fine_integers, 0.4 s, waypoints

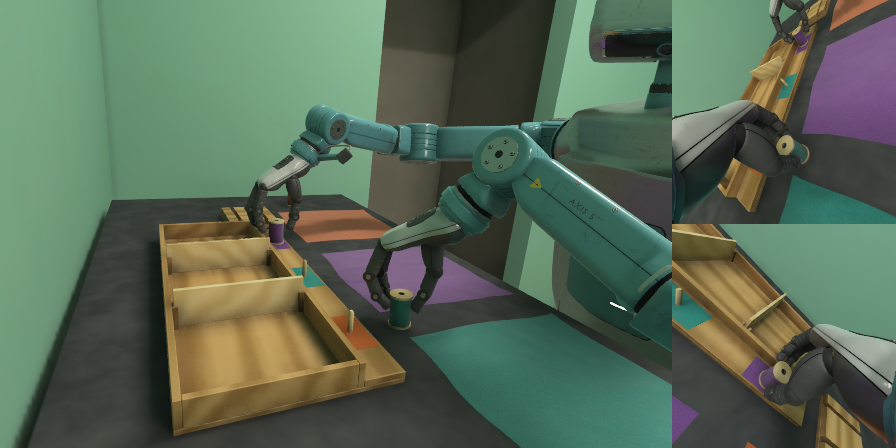R 728 -198 852, 0 0 -100, 96 29 0, 42, tips 15 18 125, 24 75 126, 6 75 125. L 558 103 839, 0 0 -100, -89 45 0, 24, tips 15 -29 125, 24 -68 125, 6 -67 125. Base. Camera 735 597 1087, -15 -95 -28, -99 14 7
72775,-19846,85247,18650,25274,40,4185,1525,1832,12466,2354,7545,12583,649,7491,12542,55787,10274,83927,-16427,26739,7,2408,1529,-2877,12453,2393,-6832,12534,604,-6738,12539,0,0,0

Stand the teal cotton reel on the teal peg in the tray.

72689,-20484,88726,18766,25194,29,4453,1525,1631,12466,2349,7743,12583,649,7692,12542,56051,10034,87975,-16428,26738,7,908,1620,-4285,12095,2294,-6016,12354,574,-6156,12370,0,2,0
